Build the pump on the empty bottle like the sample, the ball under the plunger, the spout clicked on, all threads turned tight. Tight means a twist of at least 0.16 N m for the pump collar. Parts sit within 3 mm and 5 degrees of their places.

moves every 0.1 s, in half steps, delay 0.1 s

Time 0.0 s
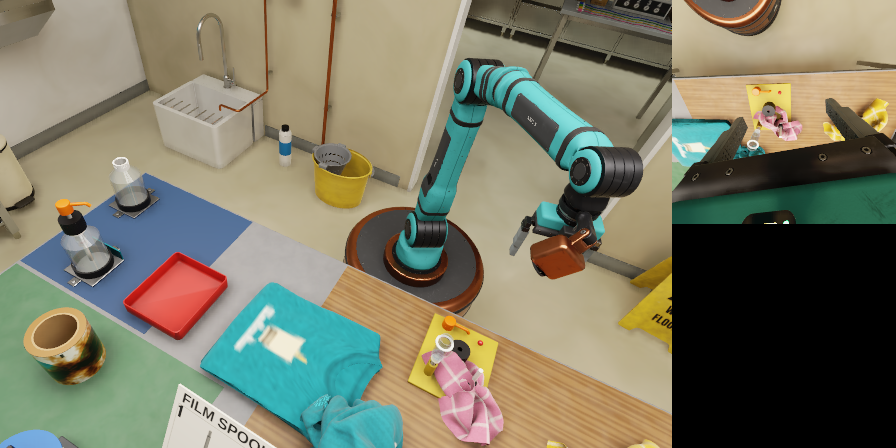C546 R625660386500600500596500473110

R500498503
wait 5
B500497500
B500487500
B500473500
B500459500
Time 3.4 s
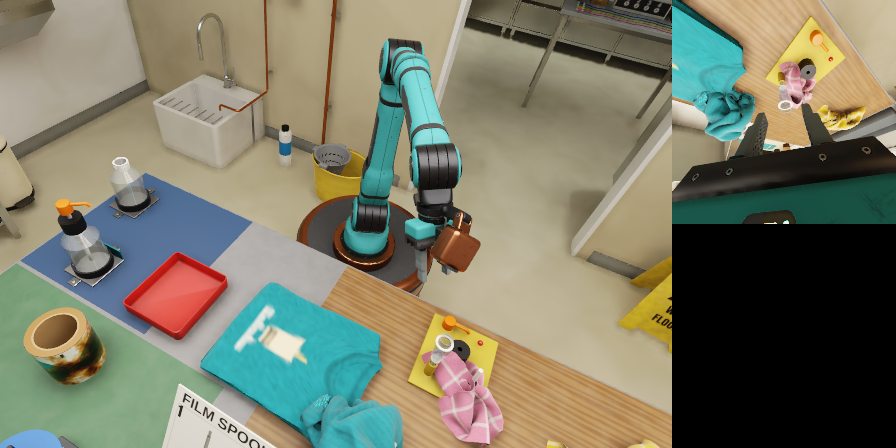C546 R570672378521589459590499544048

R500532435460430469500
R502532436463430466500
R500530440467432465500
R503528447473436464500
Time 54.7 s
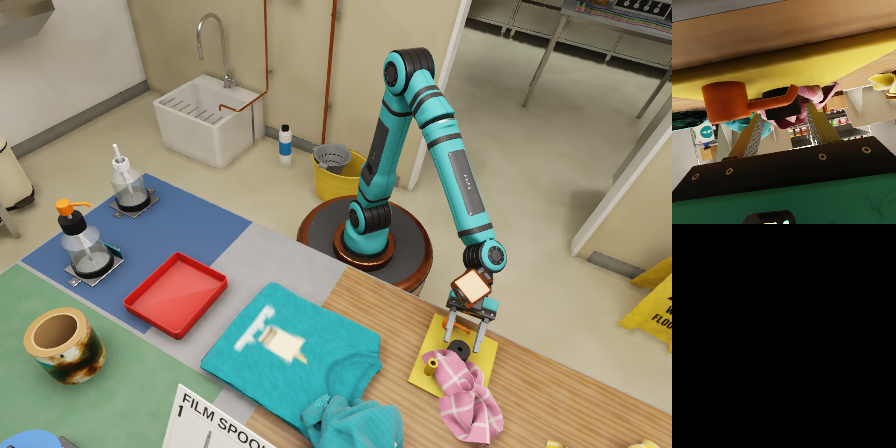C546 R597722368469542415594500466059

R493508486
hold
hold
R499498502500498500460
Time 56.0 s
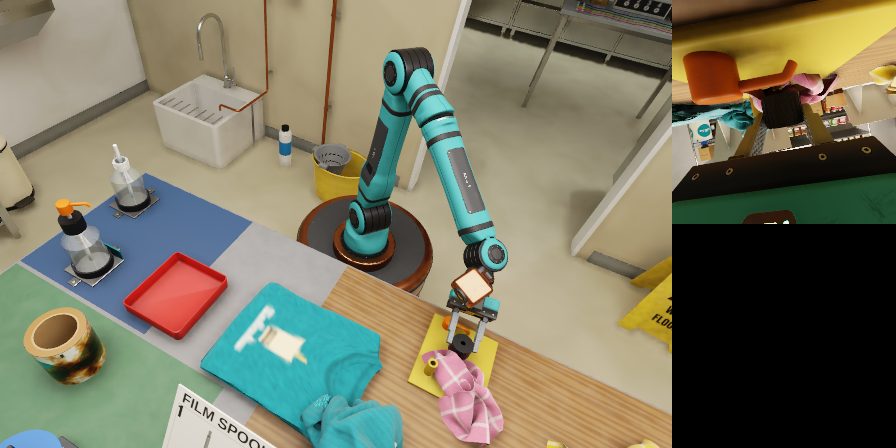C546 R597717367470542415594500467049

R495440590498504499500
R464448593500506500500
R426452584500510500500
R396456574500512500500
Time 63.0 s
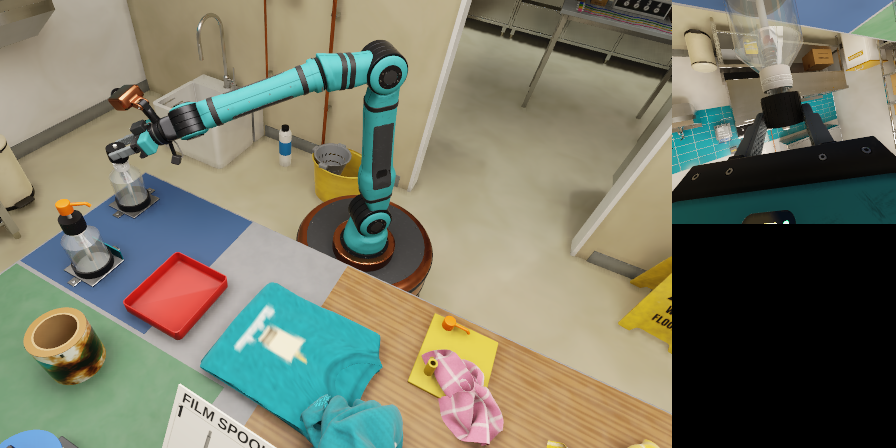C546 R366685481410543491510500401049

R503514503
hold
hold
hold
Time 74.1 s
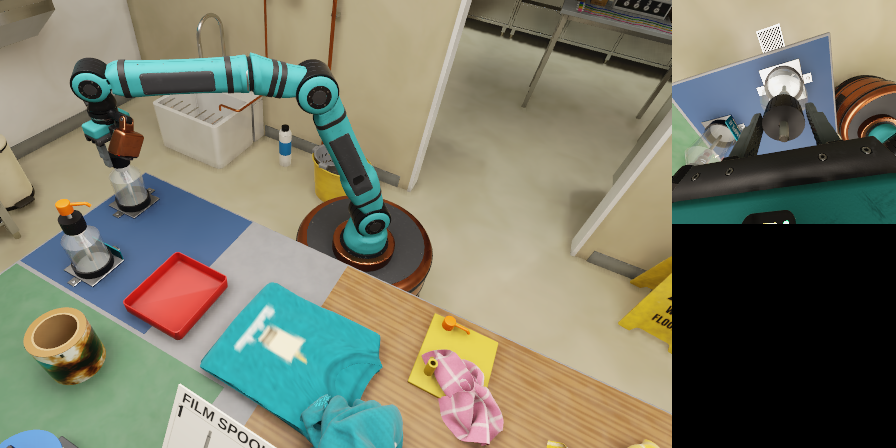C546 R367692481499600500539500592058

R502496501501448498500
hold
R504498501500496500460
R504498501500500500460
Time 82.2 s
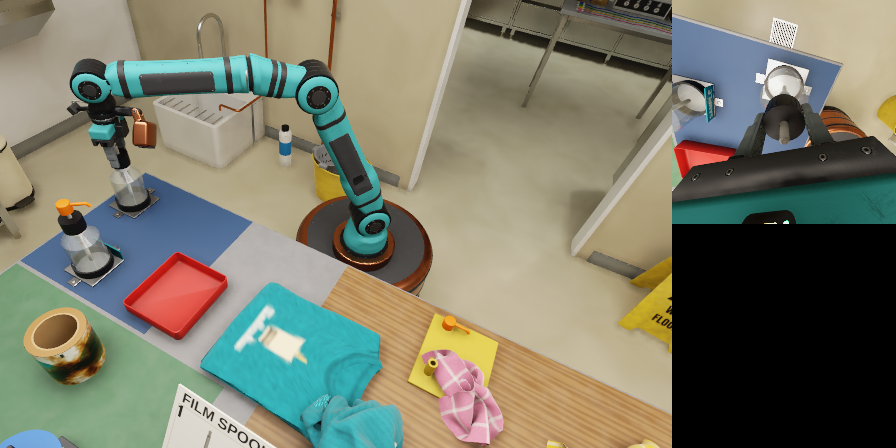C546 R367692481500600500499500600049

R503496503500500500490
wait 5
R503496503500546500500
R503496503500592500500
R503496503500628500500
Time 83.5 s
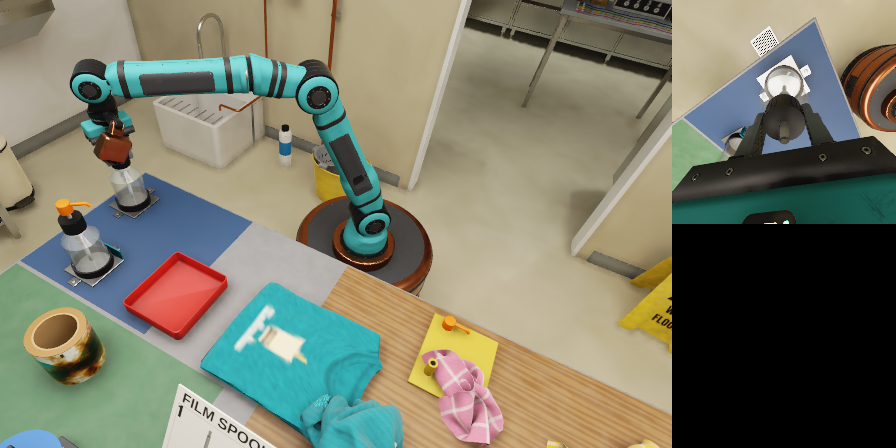C546 R367692481500600500578500562049

R503498503500642500500
R503498503500642500500
R503498503500642500500
R503498503500642500500
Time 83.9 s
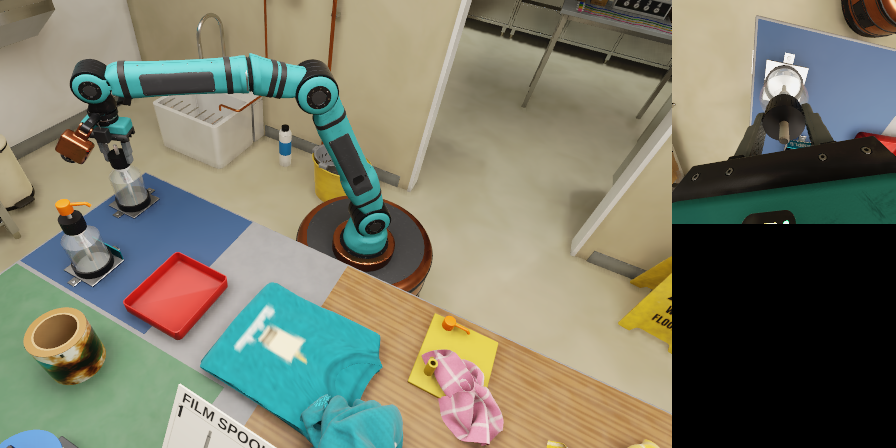C546 R367692481500600500599500485049

R503498503500644500500
R503498503500644500500
R503498503500644500500
R503498503500642500500
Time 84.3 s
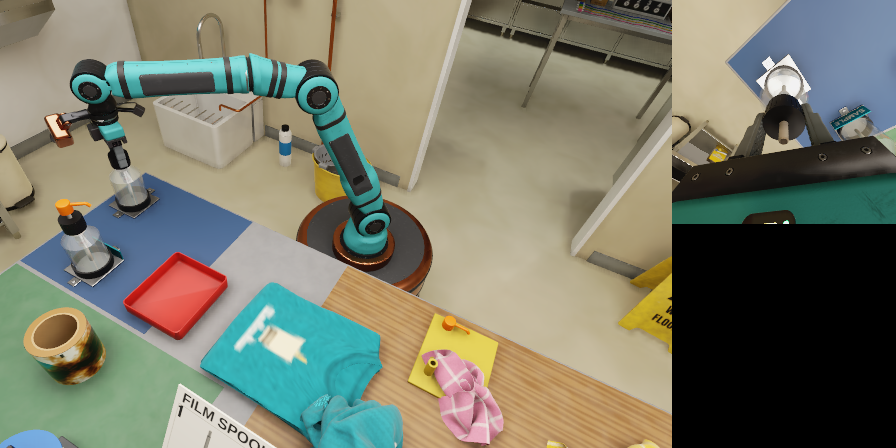C546 R367693481500600500556500417049

R503498503500642500500
R503498503500642500500
R503498503500642500500
R503498503500642500500
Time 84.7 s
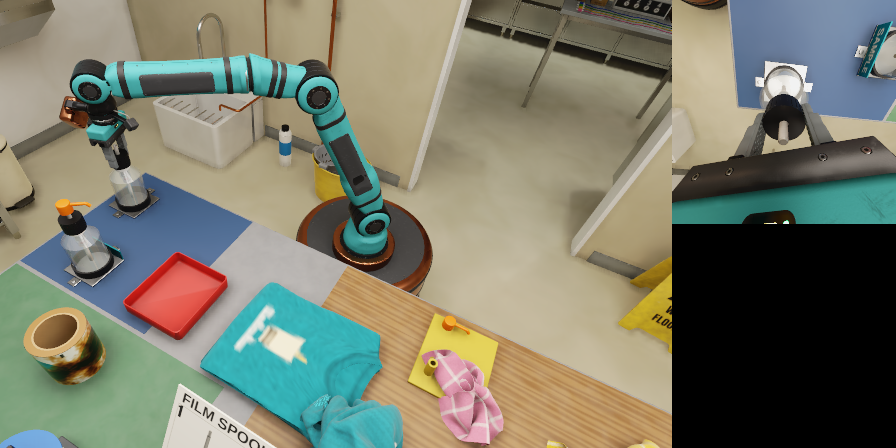C546 R367693481500600500478500403049

R503498503500642500500
R503498503500642500500
R503498503500642500500
R503498503500642500500
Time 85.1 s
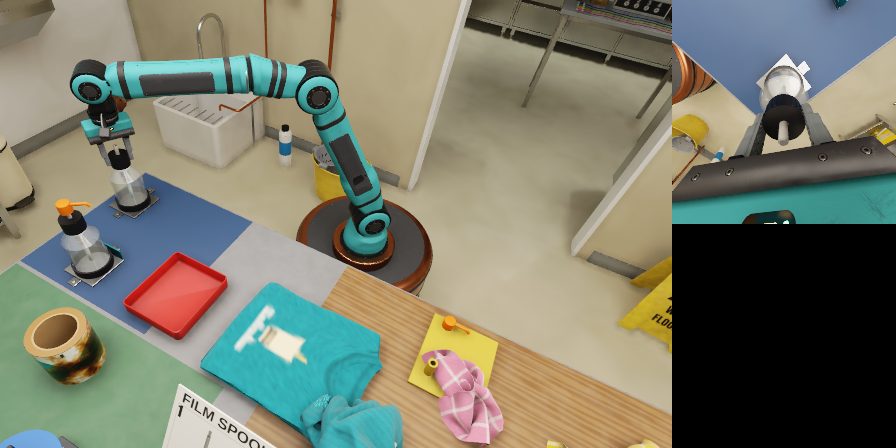C546 R367693481500600500413500450049

R503498503500642500500
R503498503500642500500
R503498503500644500500
R503498503500644500500
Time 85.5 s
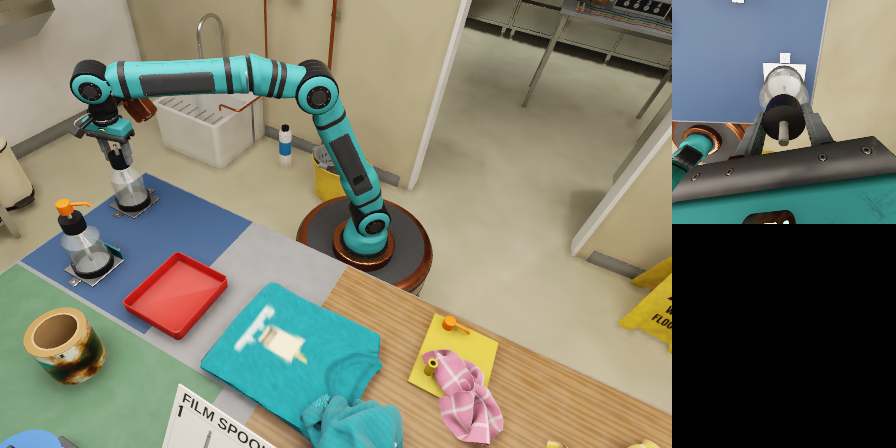C546 R367693481500600500404500529049

R503498503500636500510
R503496503500596500500
R502498501500552500500
hold
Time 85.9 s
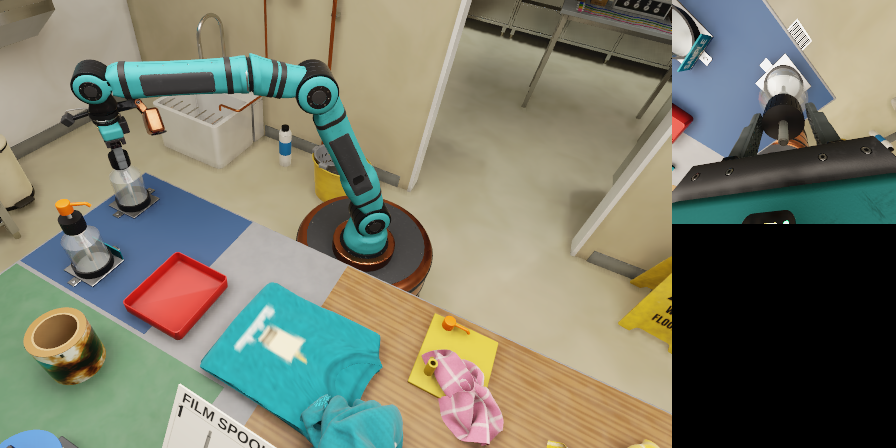C546 R367693481500600500446500584059

R503498500500496500500
R503496500500454500500
R503496500500410500500
R502496501500376500500
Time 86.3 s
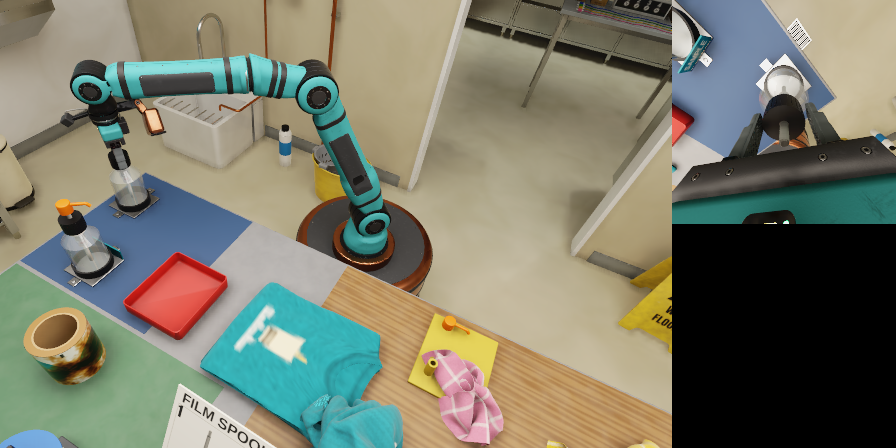C546 R367693481500600500439500579059

R503498503500362500500
R503498503500358500500
R503496503500358500500
R502496501500358500500
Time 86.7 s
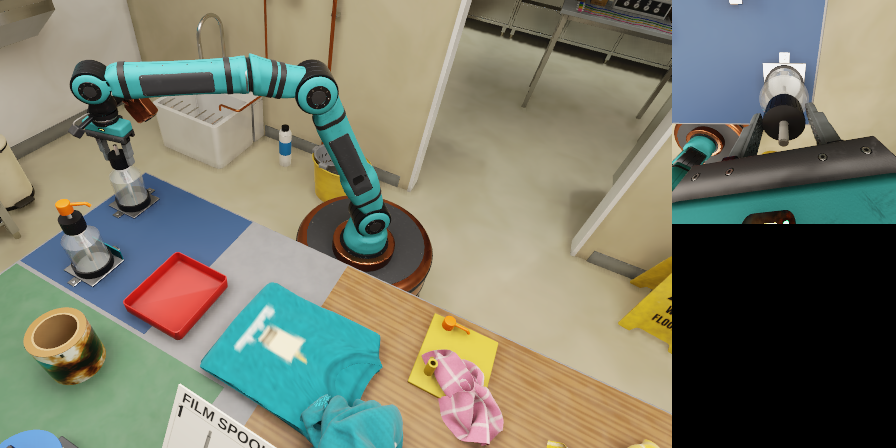C546 R367693481500600500401500512059

R502496501499358502500
R503498500499358502500
R504496501499358502500
R504496501499358502500
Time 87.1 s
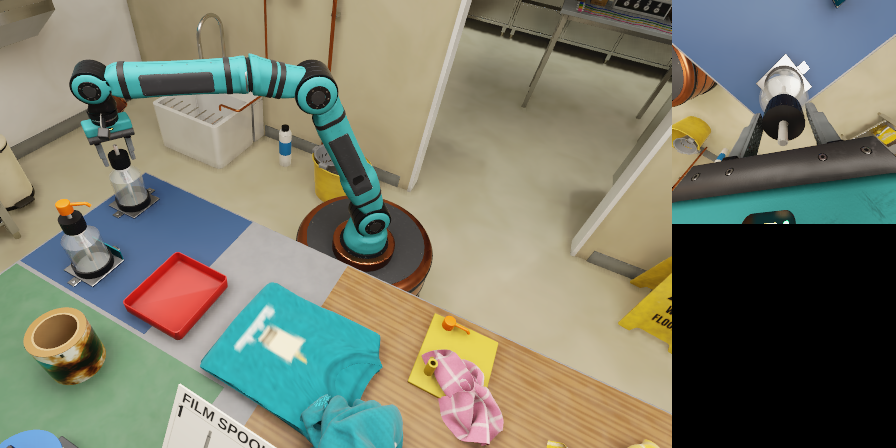C546 R367693481500600500424500435059

R503496503500358500500
R502498501500358500500
R502498501499358502500
R502498501499358502500
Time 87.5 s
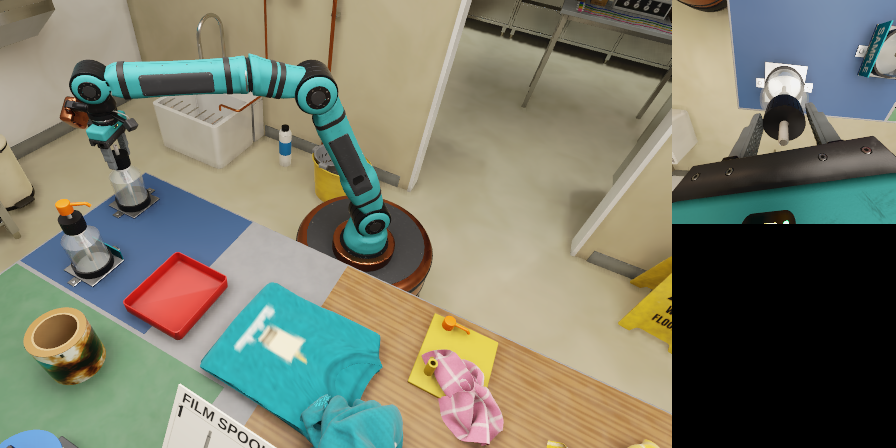C546 R367693481501600500497500400059

R503496503499358502500
R503496503499358502500
R503496503500358500500
R502496501500358500500
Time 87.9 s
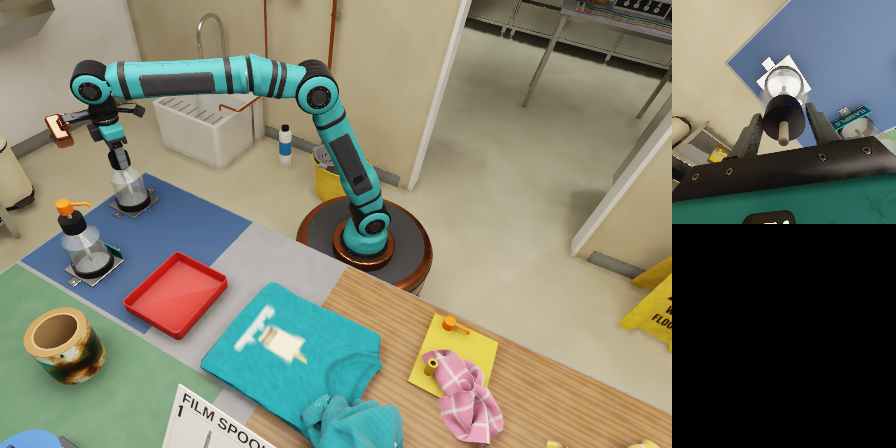C546 R367693481500600500572500430059

R502496501500358500500
R502496501498358499500
R503496503498358499500
R503498503500358500500
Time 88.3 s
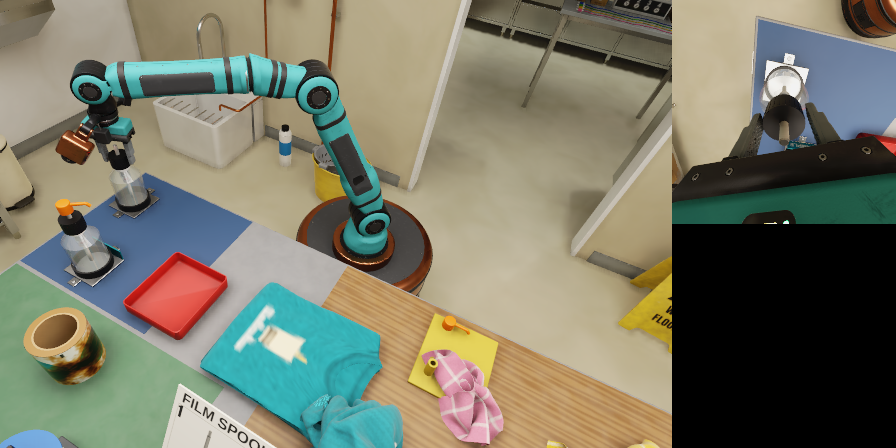C546 R367693481500600500600500506059

R503498500500366500500
R503498500500404500500
hold
hold
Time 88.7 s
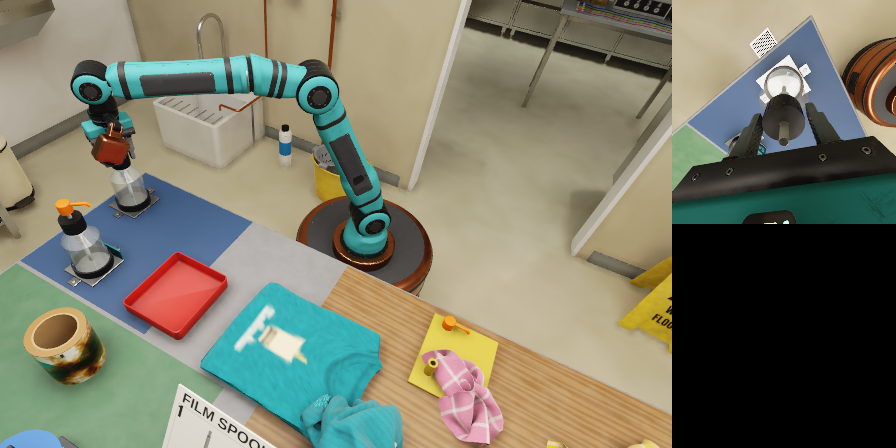C546 R367693481500600500573500569059

R503496503500498500460
R503496503500500500460
R503496503500500500460
R503496503500500500490
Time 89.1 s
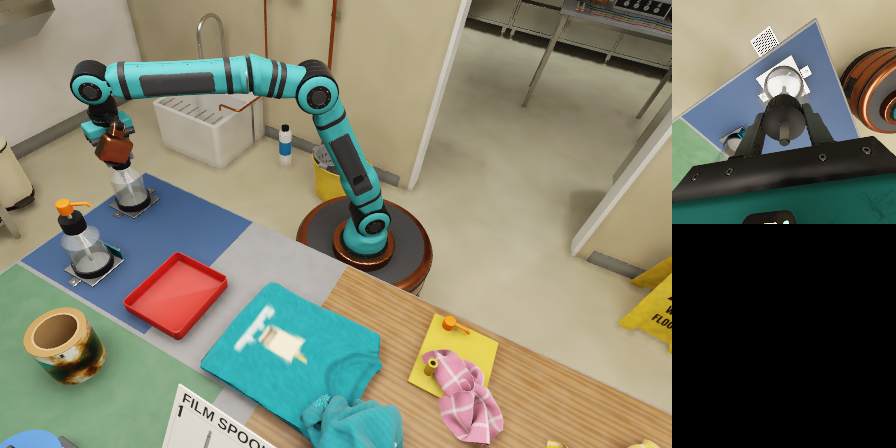C546 R367693481500600500570500571049

R503496503500500500490
R503496503500500500490
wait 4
R503496503500544500500
R503496503500586500500
R503496503500620500500
R503496503500630500500
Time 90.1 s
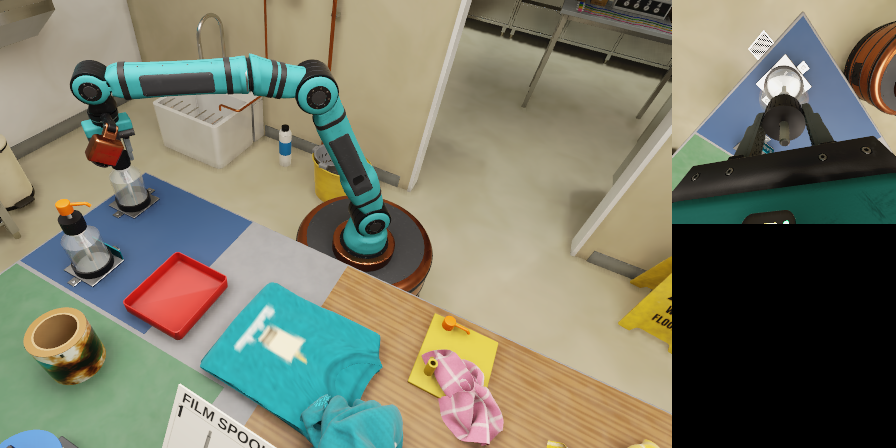C546 R367693481500600500587500549049

R503496503500632500500
R503496503500632500500
R503496503500632500500
R503496503500632500500
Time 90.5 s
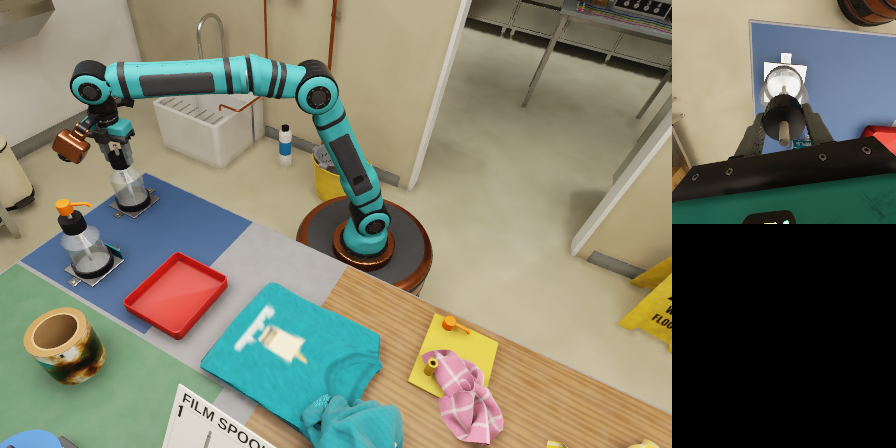C546 R367693481500600500597500476049

R503496503500634500500
R503496503500634500500
R503496503500634500500
R503496503500632500500
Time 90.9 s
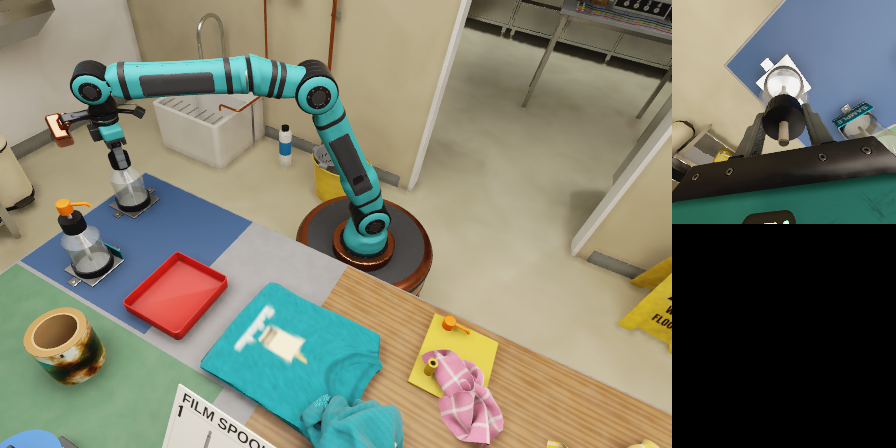C546 R367693481500600500553500415049

R503496503500632500500
R503496503500632500500
R503496503500634500500
R503496503500630500500
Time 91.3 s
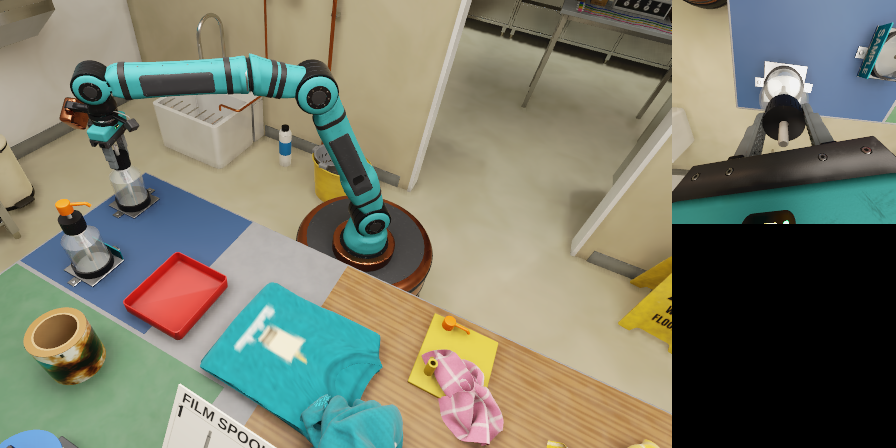C546 R367693481500600500479500402049

R503496503500608500500
R503496503500584500500
R503496503500564500500
R503496503500558500500
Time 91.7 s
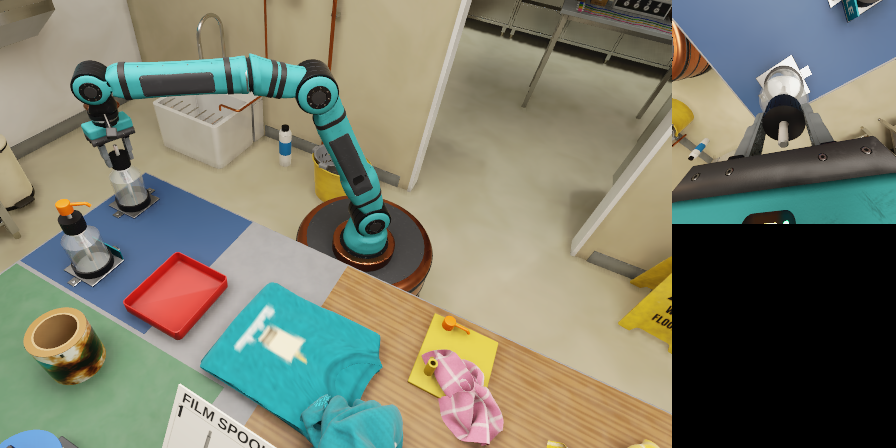C546 R367693481500600500427500432049

R503496503500554500500
R503496503500554500500
R503496503500554500500
R503496503500556500500
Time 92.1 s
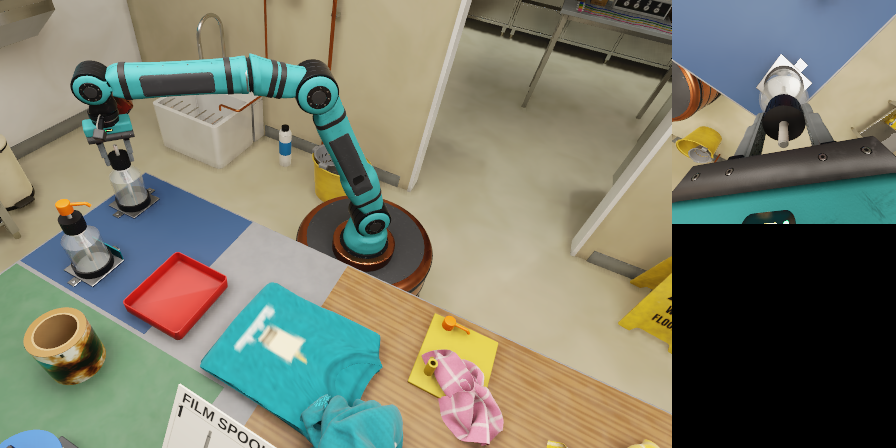C546 R367693481500600500409500458049

R503496503500556500500
R503496503500554500500
R503496503500554500500
R503496503500554500500
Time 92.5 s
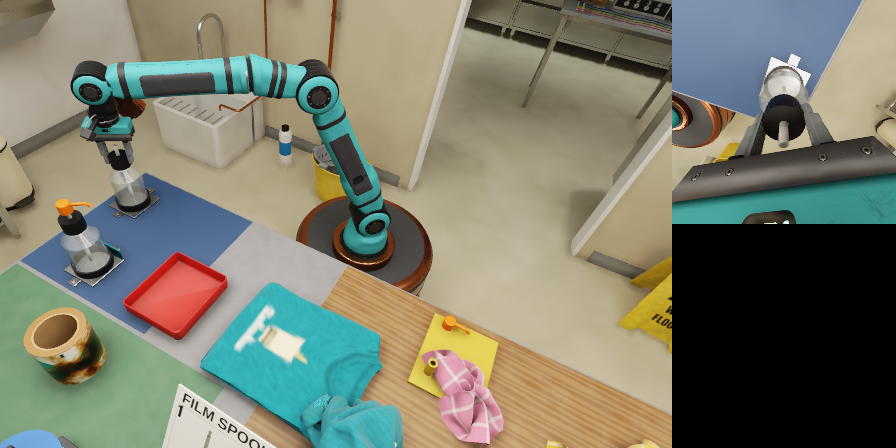C546 R367693481500600500401500488049

R503496503500544500500
R503496503500532500500
R502496501500498500500
R502496501500490500500
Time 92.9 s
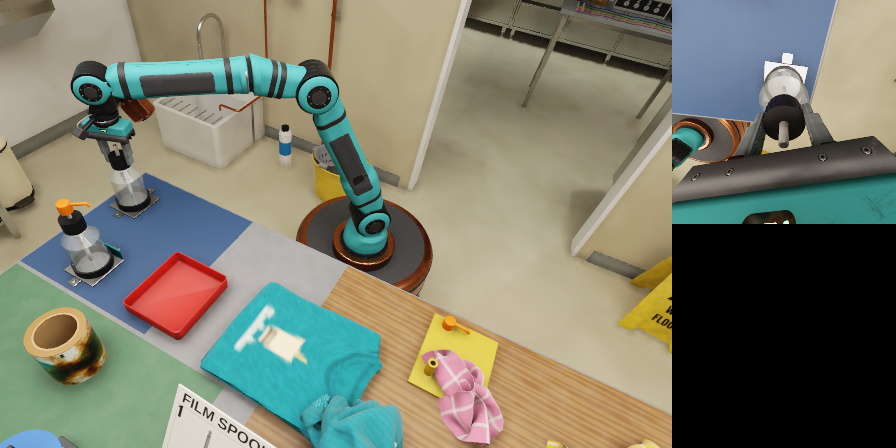C546 R367693481500600500401500511049

hold
hold
hold
R503496503500512500500
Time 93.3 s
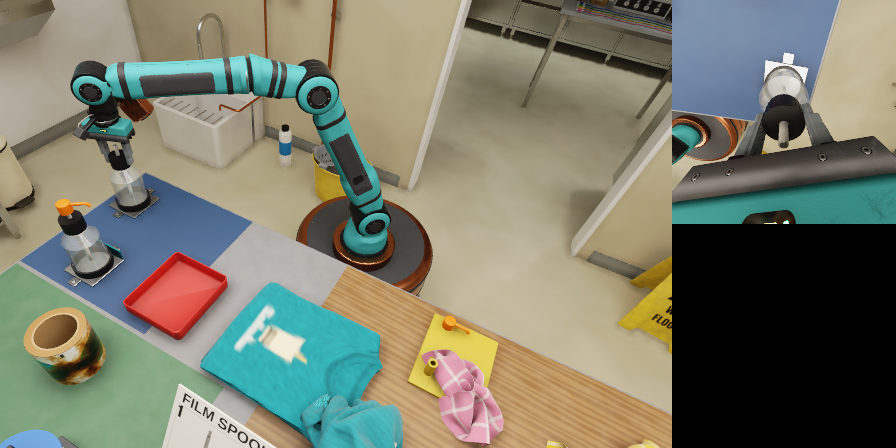C546 R367693481500600500400500507049

R503496503500524500500
R503496503500524500500
hold
hold
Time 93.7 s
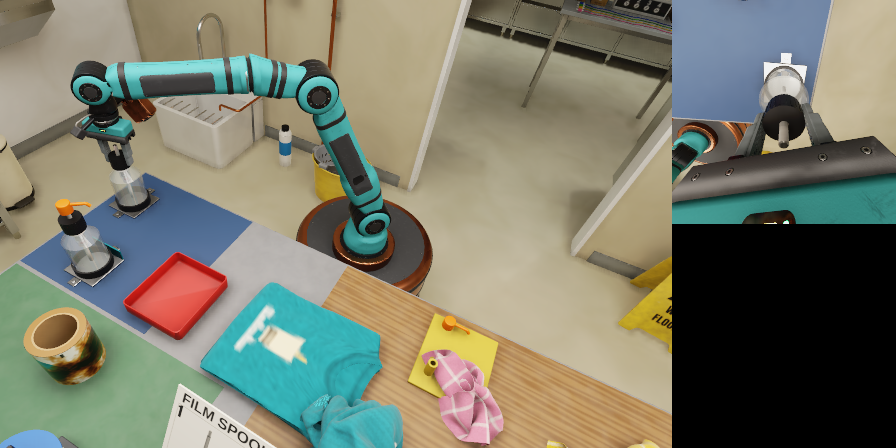C546 R367693481500600500401500516049

hold
hold
R502496501500502500515
hold
hold
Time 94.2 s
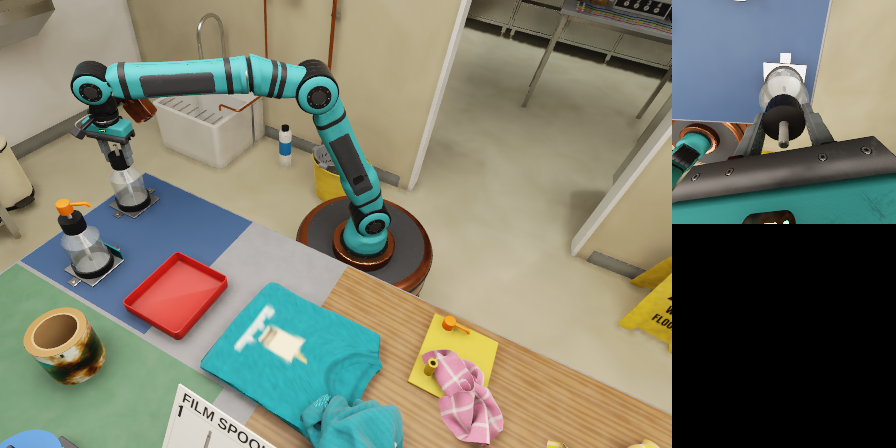C546 R367693481500600500401500517059

hold
R504486501
R504464501
R504432501
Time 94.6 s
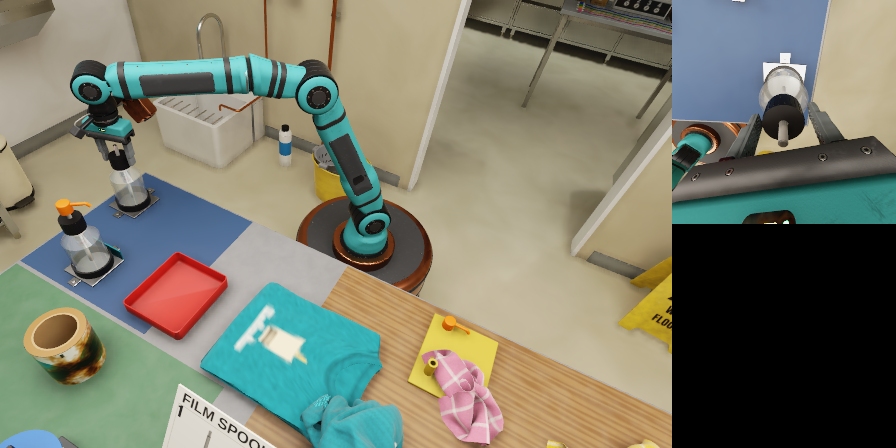C546 R367693481500600500402500518064

R504402501
R519398495503490500500
R546418489510472501500
R575448479517452499500
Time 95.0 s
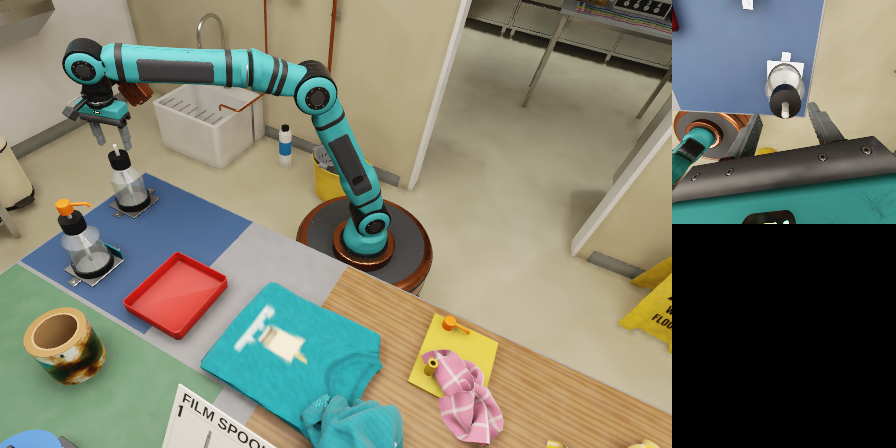C546 R369678480500600501401500515064

R595474470523440501500
R604488467524432502500
R605498465525430505500
R604500467525428508500
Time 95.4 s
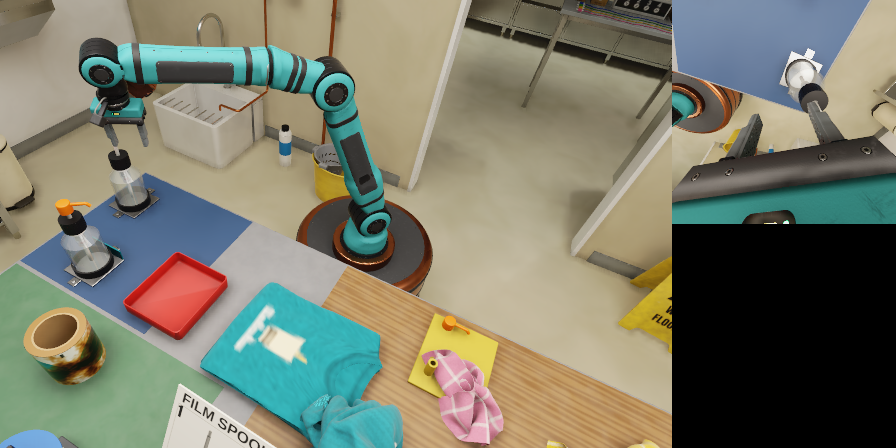C546 R384674475497599513402499481064

R604500467525430511500
R602500466524430512500
R601500464521430515500
R599500463518428515500
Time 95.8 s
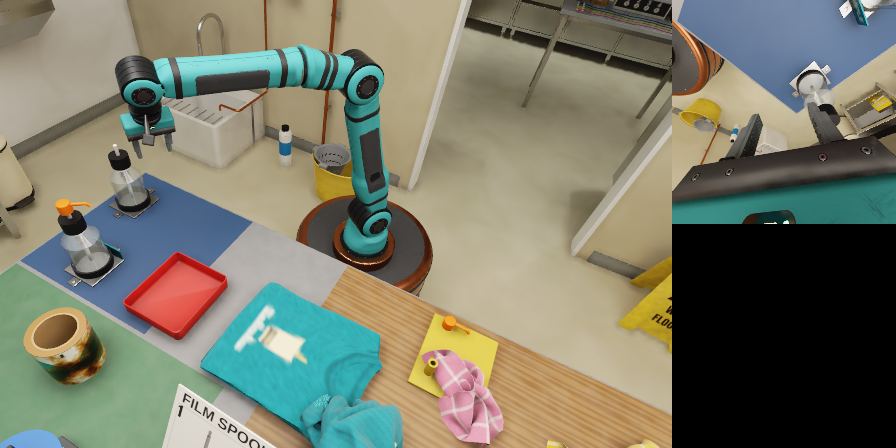C546 R400675469484596523418500443064

R597502462516428518500
R596502460515428520500
R594504459512430523500
R597506456510430522482
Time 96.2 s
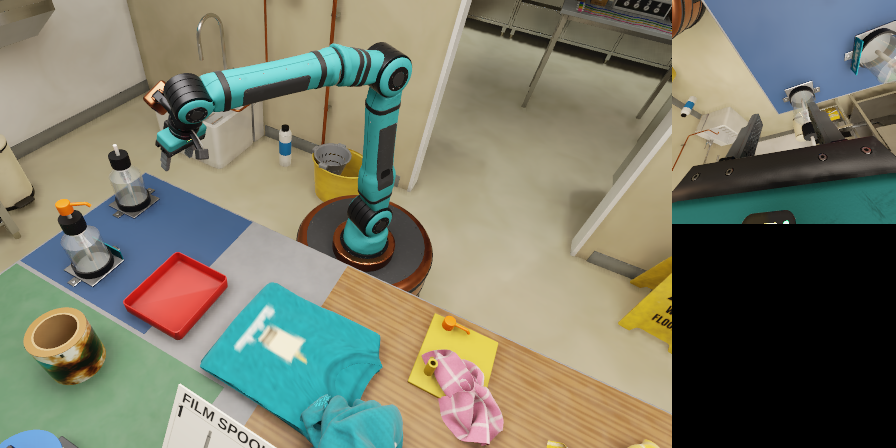C546 R416675463464591522449500414064

R601508454508430522500
R606510451503430521500
R616514449500432518500
R624516445497434519500
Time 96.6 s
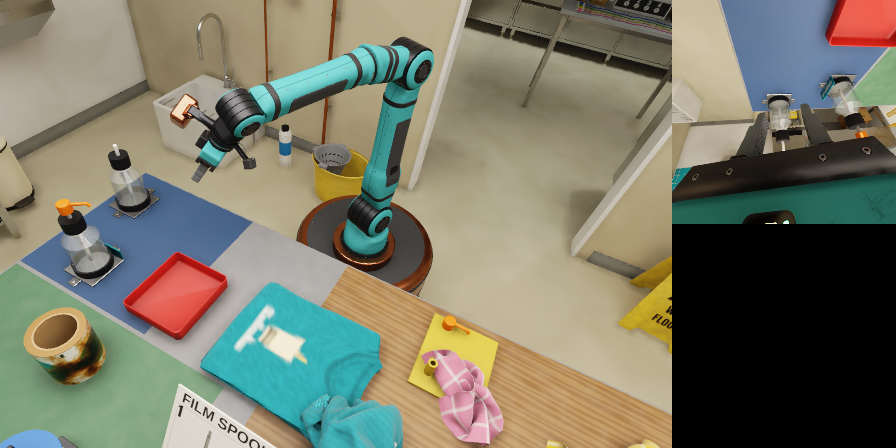C546 R433677455447584508487501401046

R627520442496434517500
R630522442494432516500
R631524440493432515500
R631526440493432515500
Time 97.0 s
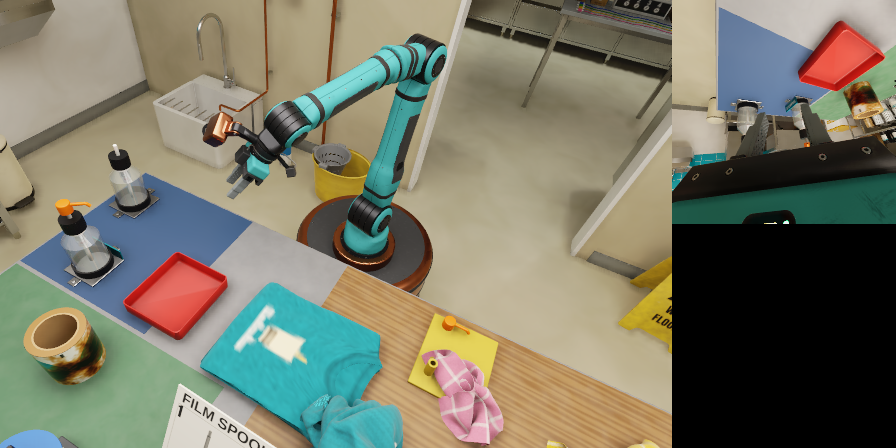C546 R454681445439578485525501403046

R632526439491432514500
R634528440490432512500
R634528440489434509500
R635530441488434508500
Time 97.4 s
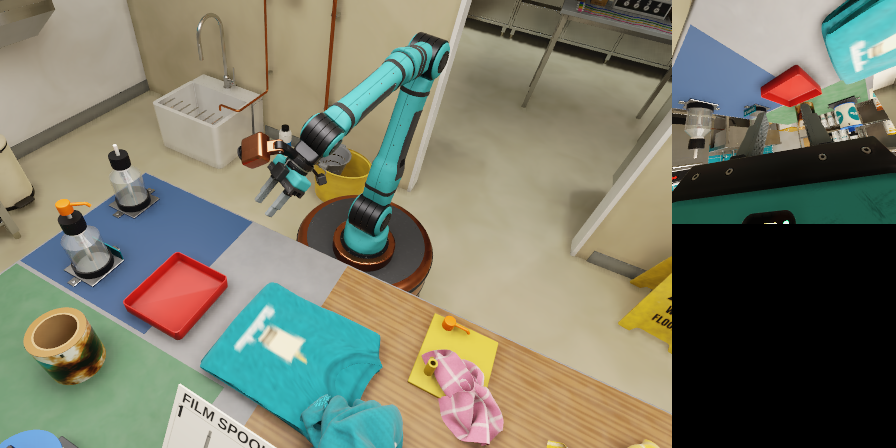C546 R476686435444572459560502420046

R635530441488436505500
R637530443486436504500
R637530443487436503500
R638530444489436501500
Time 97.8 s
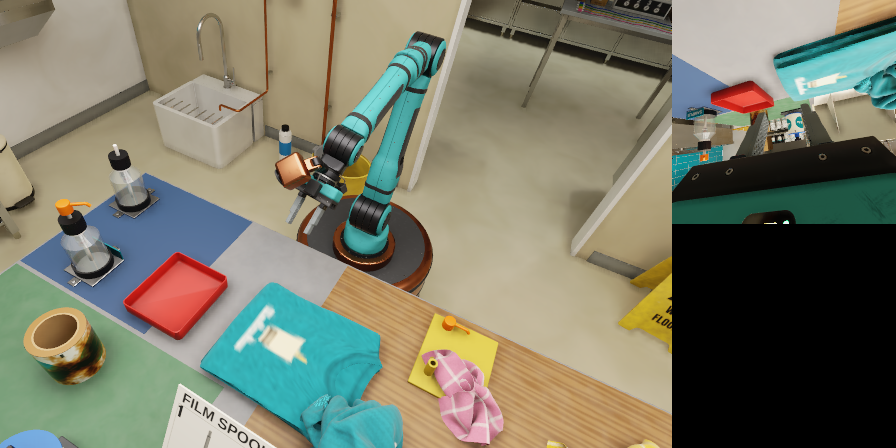C546 R498691425460567437585501447046

R638530444492436501500
R640530445493436499500
R642532447494436498500
R642530447495436496500
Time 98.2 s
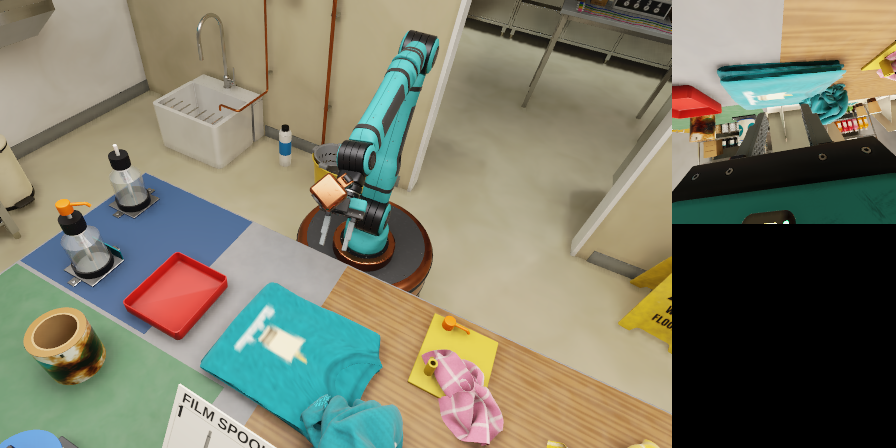C546 R521697416484563424598502481046

R640532448495438496500
R640532448495438496500
R641532451495440496500
R641530451497442495500
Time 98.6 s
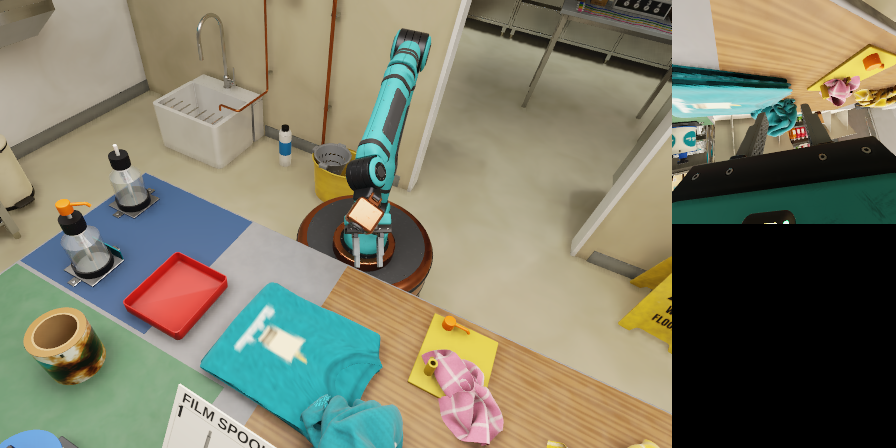C546 R544703407512562422599502516046

R641530451498442496500
R639530452498444496500
R638530454497446495500
R633530457497450495500
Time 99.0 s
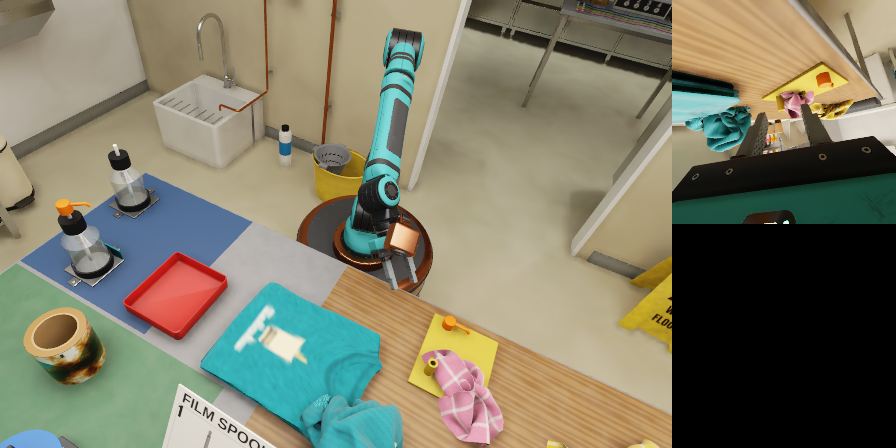C546 R567709399536561430588501547046

R623528460497454495500
R602522466498460496500
R579516475500470494500
R551508483500480494500
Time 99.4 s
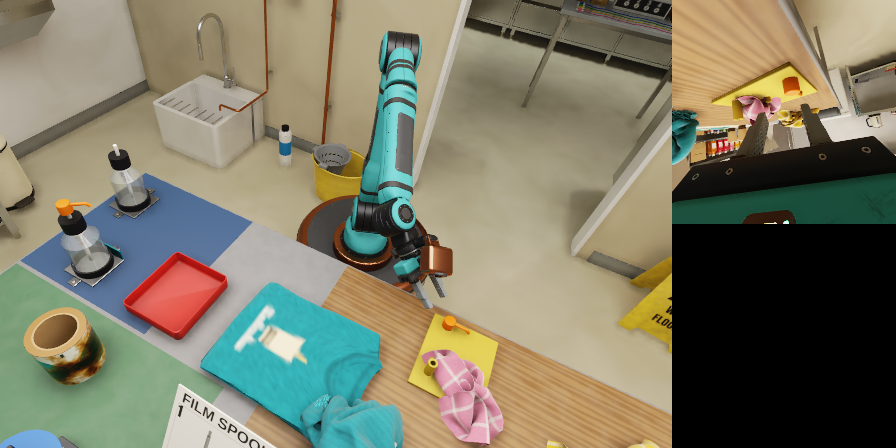C546 R587714393553560440574501568046

R528502492
hold
R503498500500498500500
hold
